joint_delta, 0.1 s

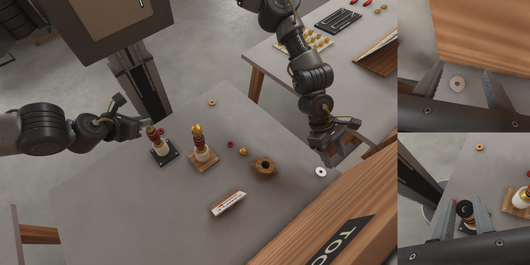R joints 91 43 -110 122 -39 21 -130, 360 -114 266, -36 61 -71, 86 51 0, 26. L joints 72 25 -107 44 -19 -13 -69, 805 340 121, 71 1 -71, 2 -100 0, 59. Torso joints 809. Base. Camera 788 -123 756, -48 22 -85, 57 81 -11

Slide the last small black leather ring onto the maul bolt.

R493496498496502495496475 L500500500499500501500500
